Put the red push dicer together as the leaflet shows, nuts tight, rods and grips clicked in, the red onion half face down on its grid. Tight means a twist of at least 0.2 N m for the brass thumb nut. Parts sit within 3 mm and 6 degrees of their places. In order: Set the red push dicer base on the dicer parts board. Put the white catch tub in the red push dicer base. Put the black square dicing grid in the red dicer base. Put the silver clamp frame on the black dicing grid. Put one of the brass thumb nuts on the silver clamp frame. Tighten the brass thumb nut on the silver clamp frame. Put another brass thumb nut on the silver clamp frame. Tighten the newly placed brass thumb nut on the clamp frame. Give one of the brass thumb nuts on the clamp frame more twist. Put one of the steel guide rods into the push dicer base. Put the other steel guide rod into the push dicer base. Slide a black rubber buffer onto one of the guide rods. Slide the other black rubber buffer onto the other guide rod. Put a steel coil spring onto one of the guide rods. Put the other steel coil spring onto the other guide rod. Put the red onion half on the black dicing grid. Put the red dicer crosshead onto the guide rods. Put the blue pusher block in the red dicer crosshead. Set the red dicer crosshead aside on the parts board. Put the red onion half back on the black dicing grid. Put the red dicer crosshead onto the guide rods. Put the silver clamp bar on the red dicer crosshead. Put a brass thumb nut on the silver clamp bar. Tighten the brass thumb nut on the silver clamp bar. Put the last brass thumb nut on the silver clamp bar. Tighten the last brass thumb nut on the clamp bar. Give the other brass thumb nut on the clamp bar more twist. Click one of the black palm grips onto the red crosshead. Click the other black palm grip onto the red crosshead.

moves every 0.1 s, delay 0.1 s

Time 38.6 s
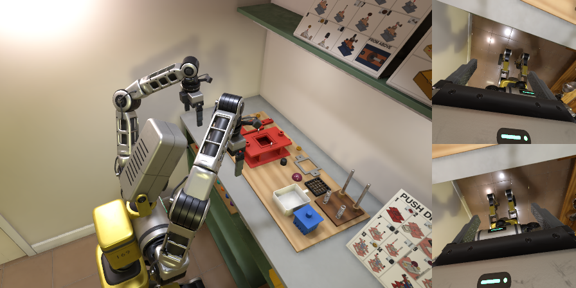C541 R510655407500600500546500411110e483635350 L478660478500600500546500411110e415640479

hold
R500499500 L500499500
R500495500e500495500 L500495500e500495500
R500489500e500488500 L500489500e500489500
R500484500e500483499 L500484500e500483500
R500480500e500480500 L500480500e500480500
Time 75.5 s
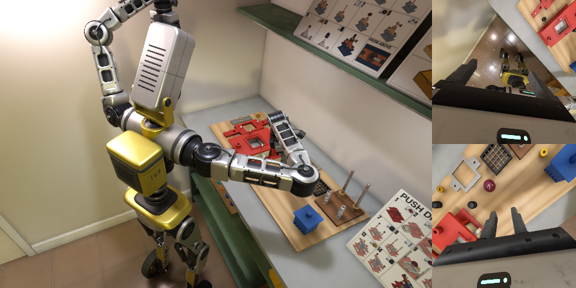C541 R575703457529595496488500401031e565654387 L452607534500600500580500440110e394587508

B500500527
R500500501 B500500545
L498500501 B500500557
R499500502 B500500561
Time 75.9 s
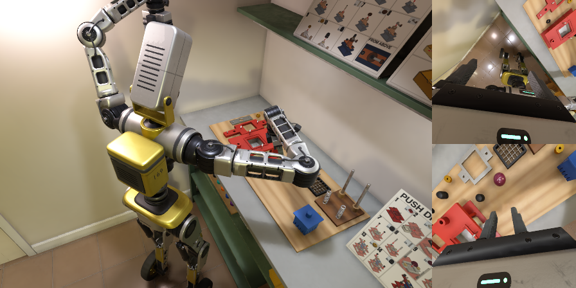C541 R571703473530596500500500400031e570654403 L440607534500600500587500450110e385587502

B500500557
R500500500 B500500547
R501500499 B500500531
L501500499
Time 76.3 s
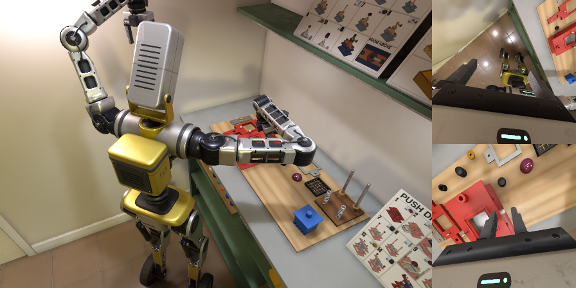C541 R564703491529595504514500401031e573654421 L425607533500600500593500463110e376587493

R501500498 L502500499
L502500500
R500500500
hold
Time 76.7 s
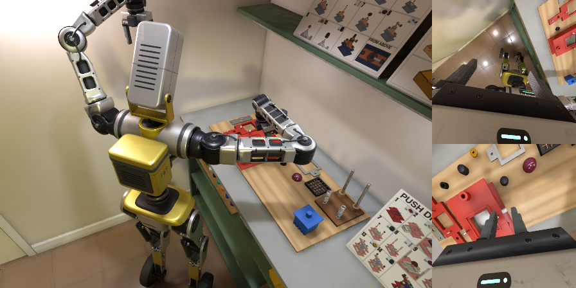C541 R564703491529596504514500401031e573654421 L426607533500600500593500463110e376587493

hold
hold
R509505494500494501540
R519510488500487502540
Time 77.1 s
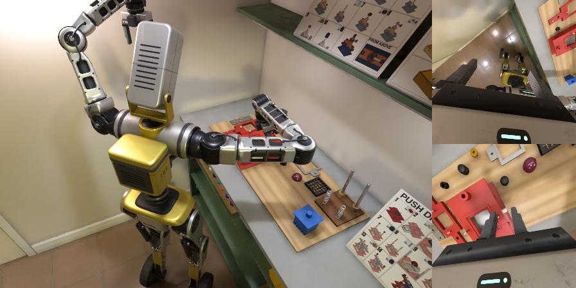C541 R566704490529596505517500402035e573654419 L425607533500600500593500463110e376587493

R528514481499479503540
R532516478498472504529
R532517477498468505500
R531517478497466505500
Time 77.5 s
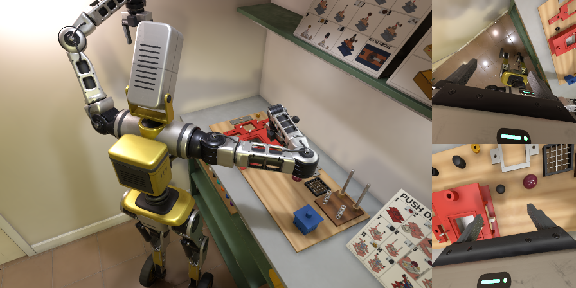C541 R578710481519597512553500415095e570654403 L426607533500600500593500463110e376587493

R530516479496466504500
R530516479496466503500
R529515479496465503500
R529515479495465502500
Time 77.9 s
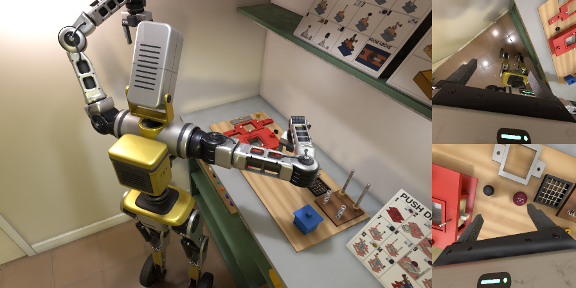C541 R591717472507599513588500452095e568654396 L425607533500600500593500463110e376587493

R529515478495465501500
R530516478494465501500
R532517477494466500500
R533519476494466499500
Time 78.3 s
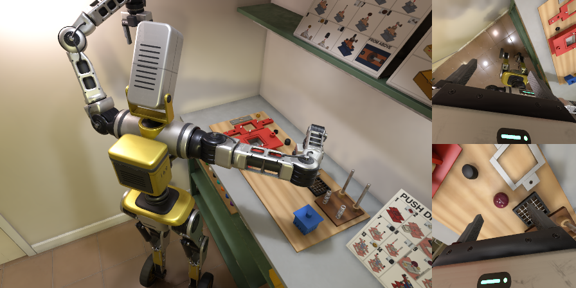C541 R605724462499600507600500501095e569654398 L425607533500600500593500463110e376587493

R534519475495469499500
R531518477496474499500
R524516483498483498500
R515514490499491498500
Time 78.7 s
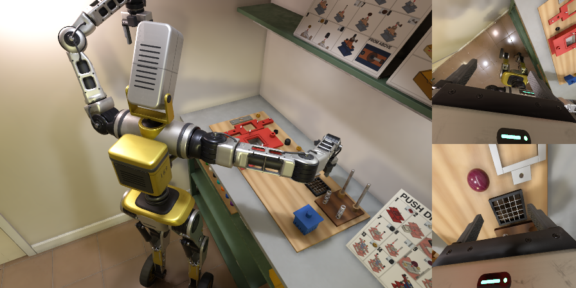C541 R618732453499600501593500538095e570656403 L426607533500600500593500463110e376587493

R508508495499497499500
hold
R500500500
hold
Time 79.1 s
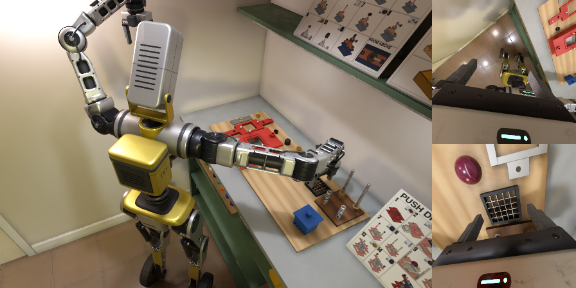C541 R620734452500600500592500540095e570657404 L426607533500600500593500463110e376587493

R500501500
R499504501
R498509501
R498511501
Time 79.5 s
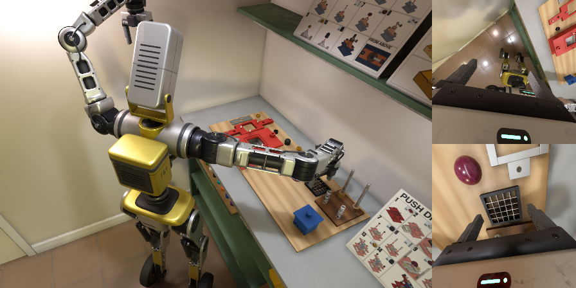C541 R619736452500600500592500540095e570657404 L425607533500600500593500463110e376587493

R499511500
R500510500
R500509500
R500507500
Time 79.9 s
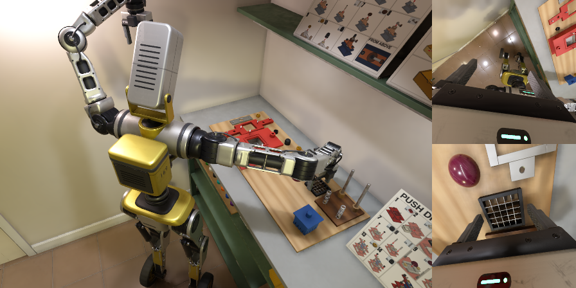C541 R619741452500600500592500540095e571658406 L426607533500600500593500463110e376587493

R500504500
R500502500
hold
hold
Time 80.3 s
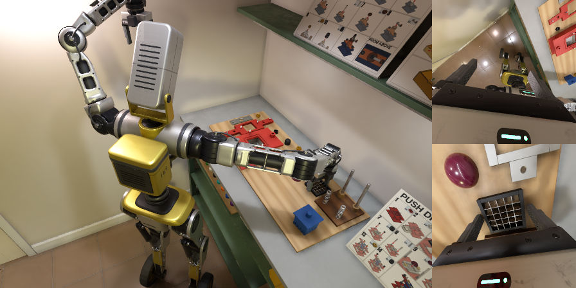C541 R619742452500600500592500540095e571658406 L426607533500600500593500463110e376587493

hold
R500500500500500500460
R500500500500500500460
R500500500500500500460
R500500500500500500490
